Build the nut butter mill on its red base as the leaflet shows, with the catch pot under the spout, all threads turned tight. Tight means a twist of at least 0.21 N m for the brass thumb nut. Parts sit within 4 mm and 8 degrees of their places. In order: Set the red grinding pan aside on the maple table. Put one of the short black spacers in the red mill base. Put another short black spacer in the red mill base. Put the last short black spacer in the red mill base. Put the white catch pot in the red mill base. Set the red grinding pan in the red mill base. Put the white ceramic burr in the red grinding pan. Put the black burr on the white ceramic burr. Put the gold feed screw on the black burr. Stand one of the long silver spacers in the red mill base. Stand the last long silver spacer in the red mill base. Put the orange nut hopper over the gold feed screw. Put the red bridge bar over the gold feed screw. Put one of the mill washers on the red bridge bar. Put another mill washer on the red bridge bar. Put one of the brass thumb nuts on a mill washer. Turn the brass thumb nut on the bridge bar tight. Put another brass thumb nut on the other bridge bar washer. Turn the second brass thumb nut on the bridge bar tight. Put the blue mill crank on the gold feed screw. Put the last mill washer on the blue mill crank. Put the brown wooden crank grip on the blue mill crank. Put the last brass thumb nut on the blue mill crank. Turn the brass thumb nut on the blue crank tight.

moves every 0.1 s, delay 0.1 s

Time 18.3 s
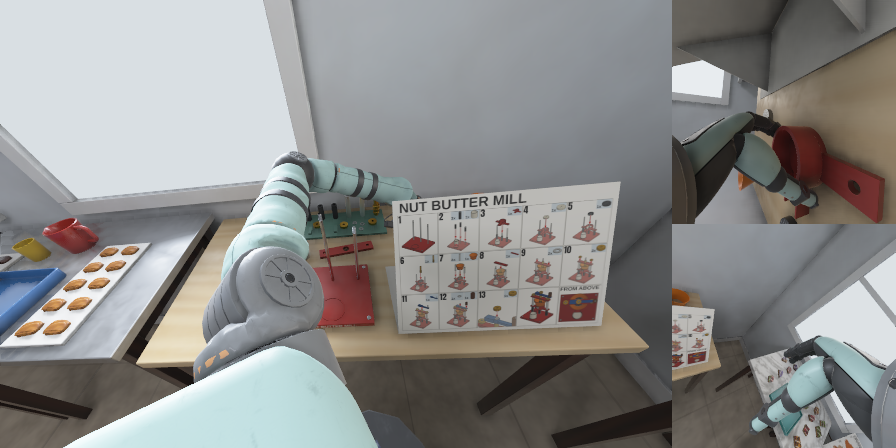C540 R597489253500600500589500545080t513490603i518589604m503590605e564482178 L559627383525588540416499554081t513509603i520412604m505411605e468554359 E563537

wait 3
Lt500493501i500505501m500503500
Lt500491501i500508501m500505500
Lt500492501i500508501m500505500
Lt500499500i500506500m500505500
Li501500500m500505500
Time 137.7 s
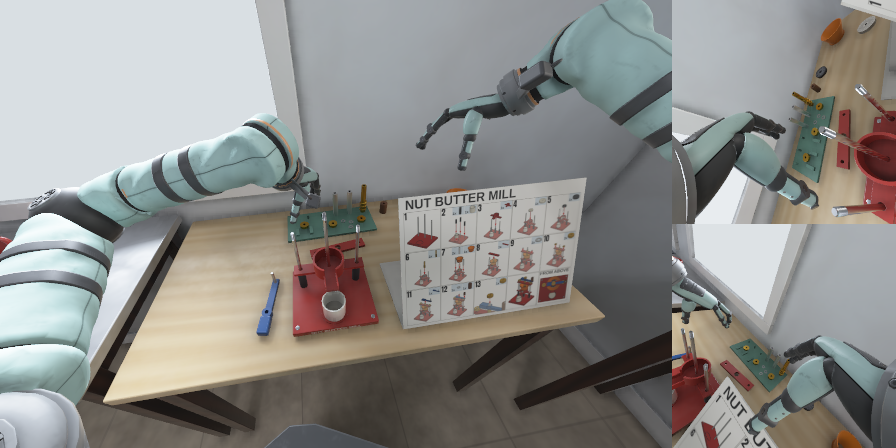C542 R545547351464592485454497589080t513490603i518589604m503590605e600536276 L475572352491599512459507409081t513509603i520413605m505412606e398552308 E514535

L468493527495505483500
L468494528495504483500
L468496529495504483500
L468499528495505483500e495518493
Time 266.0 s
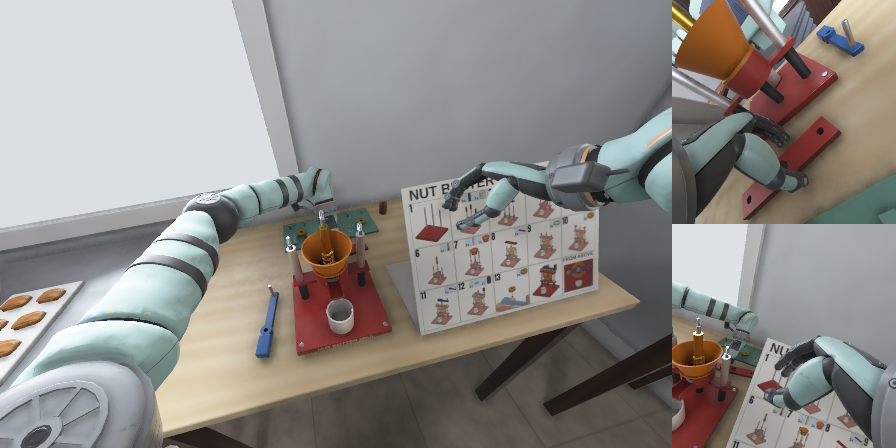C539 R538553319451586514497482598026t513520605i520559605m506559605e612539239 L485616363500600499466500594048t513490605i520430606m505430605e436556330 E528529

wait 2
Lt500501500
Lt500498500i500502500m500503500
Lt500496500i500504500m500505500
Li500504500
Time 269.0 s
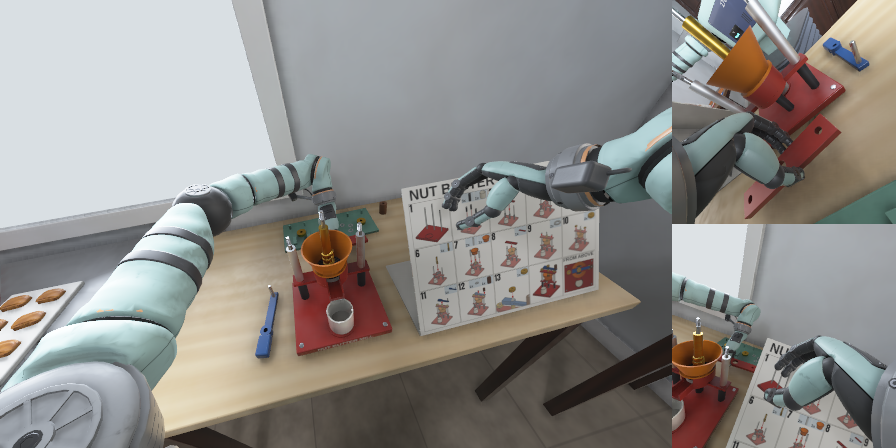C539 R538553319451586514497482598026t513520605i520559605m506559605e612539239 L485606363500600500466500594026t512483604i521445606m505444605e435550330 E528529

L499447491500501500500
L499446487500501499500
L498446482500502499500
L497447477500503498500
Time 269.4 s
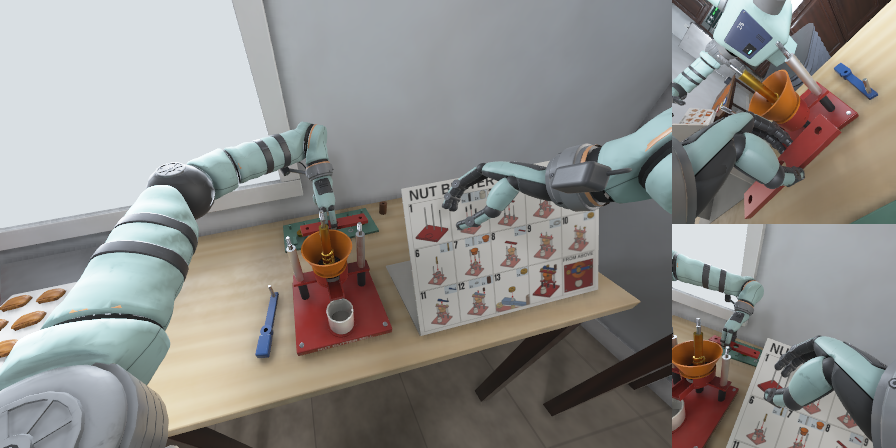C539 R538553319451586514497482598026t513520605i520559605m506559605e612539239 L484584360500600501467499595026t512483604i521445606m505444605e431539329 E528529

L497449474500503498500
L497450472499503498500
L497450471499504498500t503478494i498512496
L497453469500504498500
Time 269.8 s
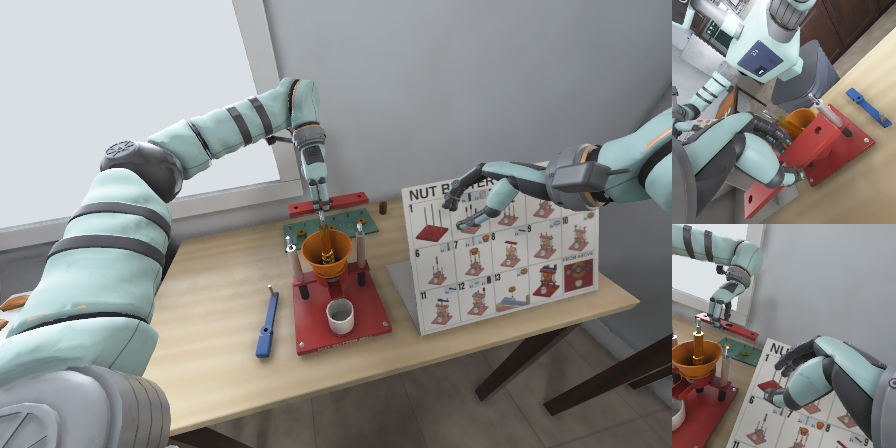C539 R538553319451586514497482598026t513520605i520559605m506559605e612539239 L483562350503600501471500596026t512483604i521445606m505444605e424529325 E528529

L497466463500504498500
L496483460500504498500
L496509471
L498530485499501499500
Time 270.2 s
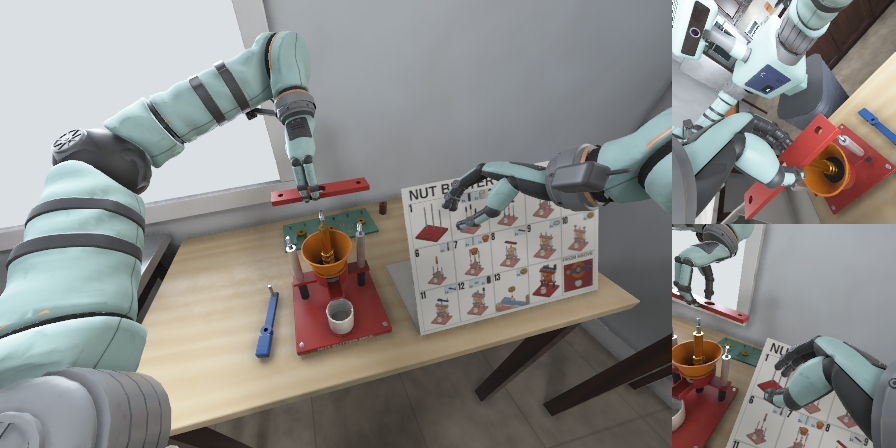C539 R538553319451586514497482598026t513520605i520559605m506559605e612539239 L481548335506600502477499597026t512483605i520445605m505444605e417524321 E528529

L500531494
L500522498
L501510498
L500502498
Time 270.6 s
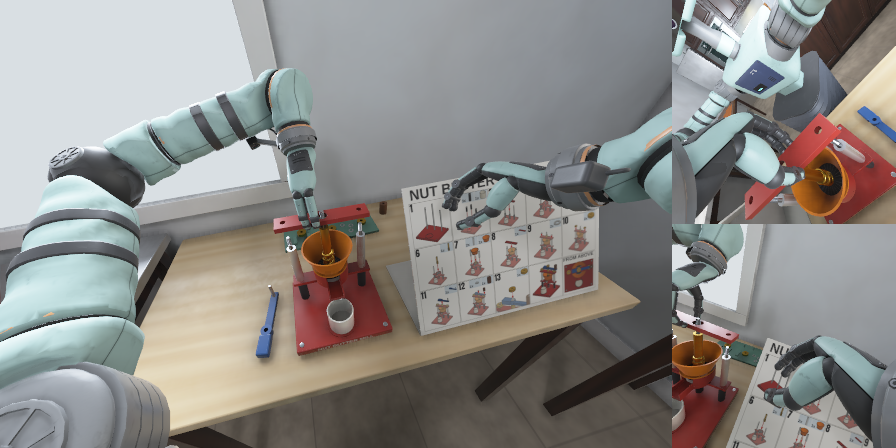C539 R538553319451586514497482598026t513520605i520559605m506559605e612539239 L481560331507600501478501598026t512483605i520445605m505444605e413530320 E528529

hold
hold
hold
hold
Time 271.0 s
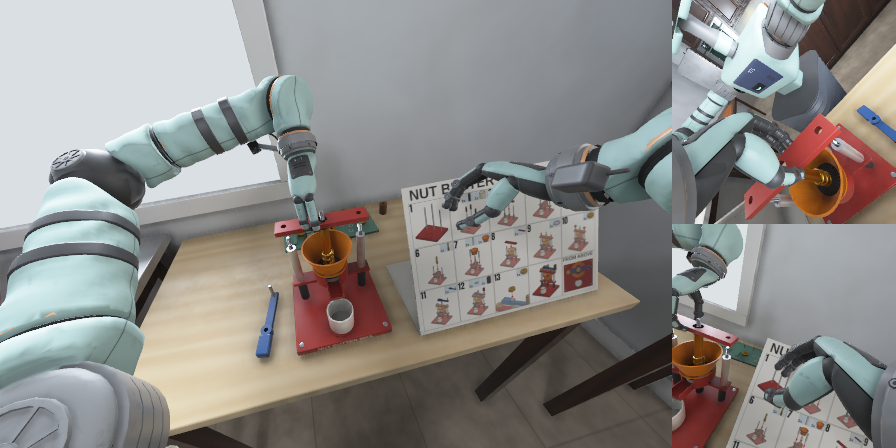C539 R538553319451586514497482598026t513520605i520559605m506559605e612539239 L480561331507600501478501598026t512483605i520445605m505444605e413530321 E528529

hold
L501500498500500499500
L502501497501499498500m500511495
L501502498
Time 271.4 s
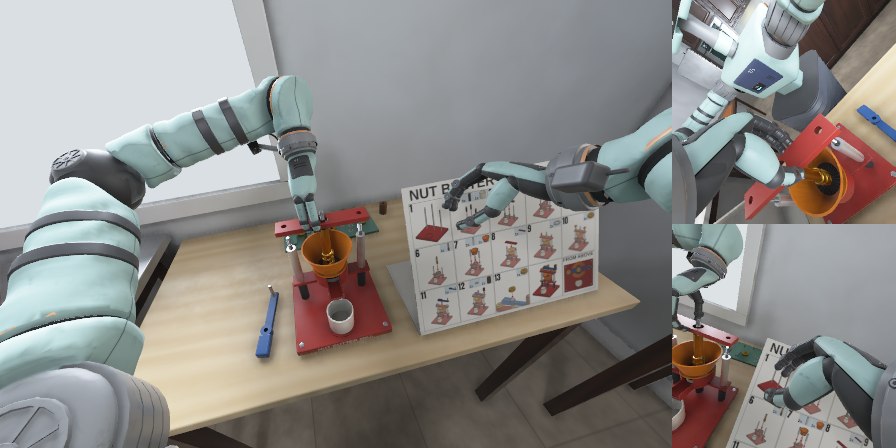C539 R538553319451586514497482598026t513520605i520559605m506559605e612539239 L481562331507600501478501598026t512483605i520445605m505444605e413530321 E528529

L500503498
L500503498
L500502499
hold
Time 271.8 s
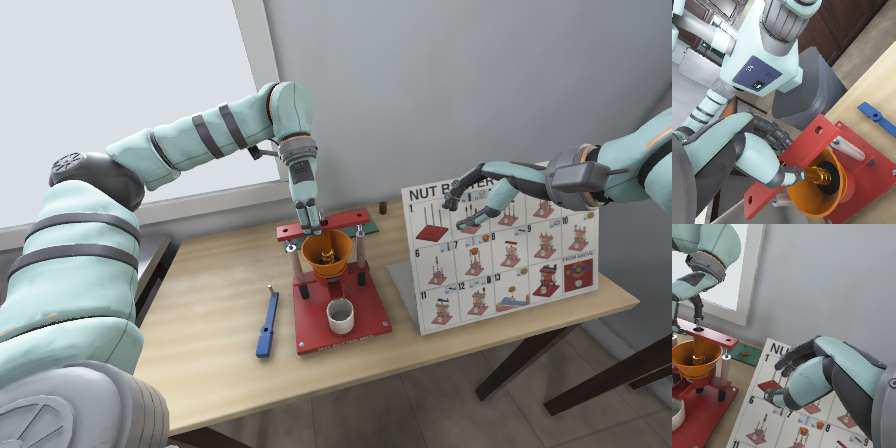C539 R538553319451586514497482598026t513520605i520559605m506559605e612539239 L481564331509600502477500597026t513484605i520445605m506444605e412531320 E528529

L500499498
hold
hold
hold
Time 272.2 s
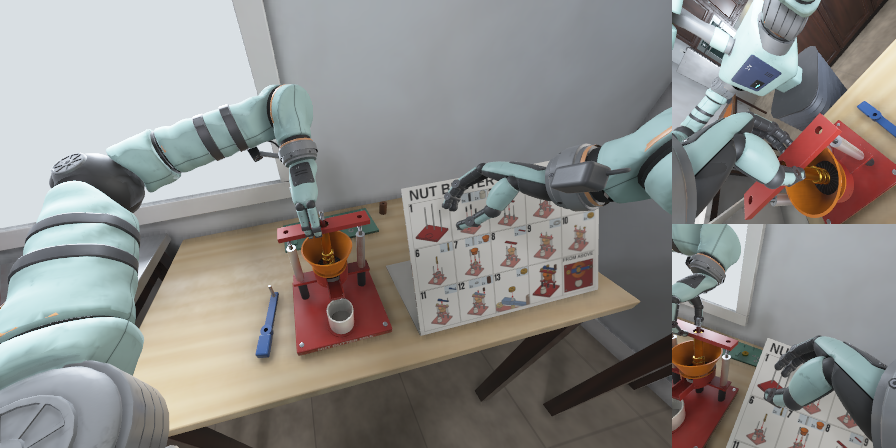C539 R538553319451586514497482598026t513520605i520559605m506559605e612539239 L481564331509600502477500597026t513484605i520445605m506444605e412531320 E528529

L501500499500500501500
L501501498
L500501498500501501500
L500501498
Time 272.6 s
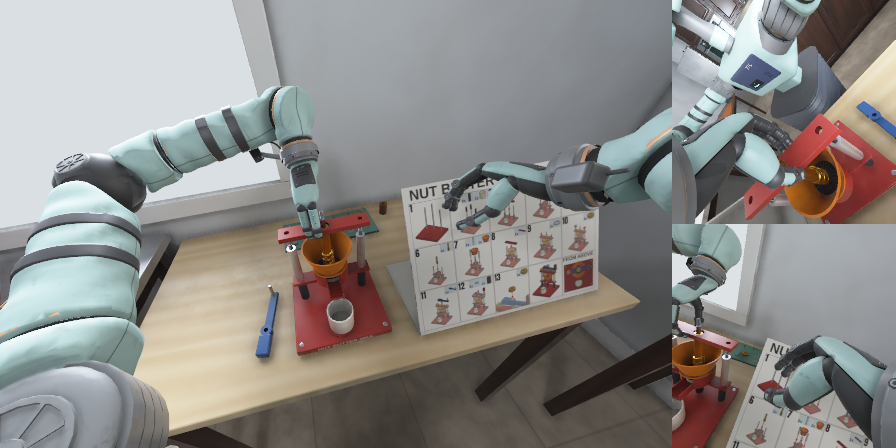C539 R538553319451586514497482598026t513520605i520559605m506559605e612539239 L481565331507600501477500597026t513484605i520445605m506444605e412532321 E528529

L500501498
L500502498
hold
hold
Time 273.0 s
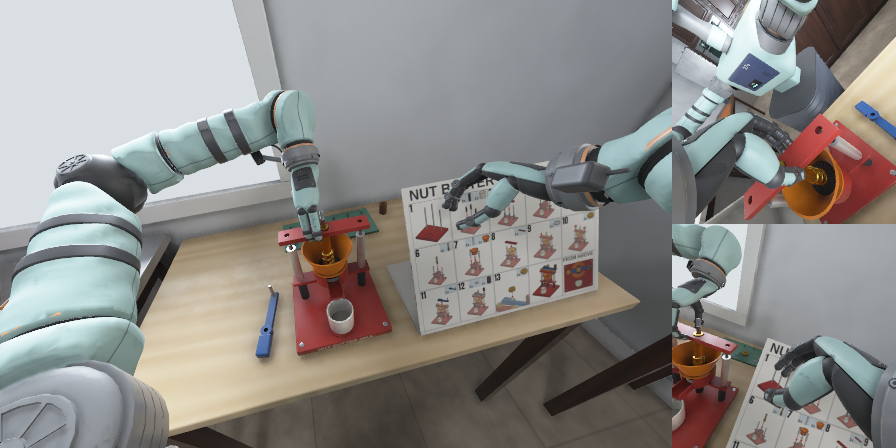C539 R538553319451586514497482598026t513520605i520559605m506559605e612539239 L481567331507600501478500598026t513484605i520445605m506444605e412532321 E528529

hold
hold
hold
L500506499
L500513499
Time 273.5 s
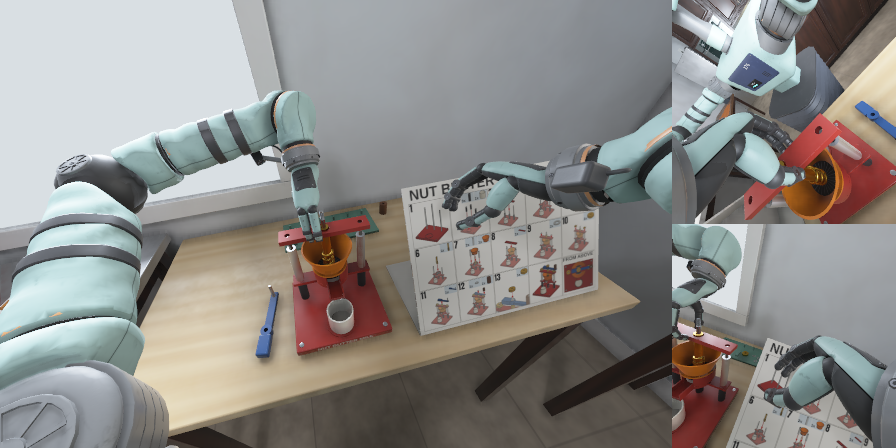C539 R538553319451586514497482598026t513520605i520559605m506559605e612539239 L481567331507600501478500598026t513484605i520445605m506444605e412533321 E528529

L500512498
L500509498
hold
L500500498
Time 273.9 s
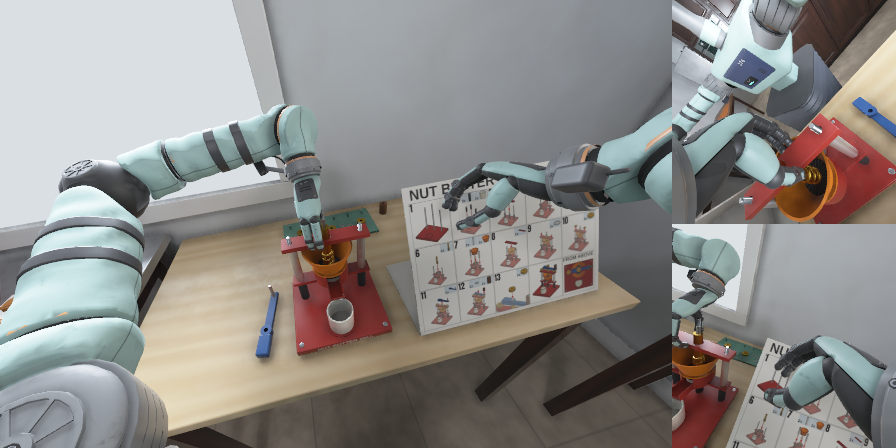C539 R538553319451586514497482598026t513520605i520559605m506559605e612539239 L481573331507600501478500598026t513484605i520445605m506444605e412534321 E528529

hold
hold
Lt502483497i498508498m499508497
Lt501494499i499503499m500503499
